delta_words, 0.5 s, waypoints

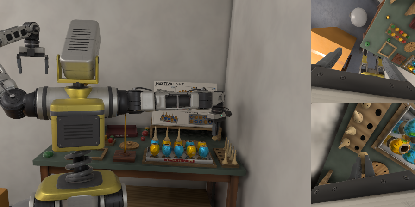R 349 435 1351, 0 100 0, -73 0 -69, 10. L -609 124 1286, 0 100 0, 97 0 25, 110. Base. Camera 547, 1 20 98, 100 -4 0

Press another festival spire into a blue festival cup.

R left 91 up 41 near 47 tipaway 0 close 10 L right 0 B500500500
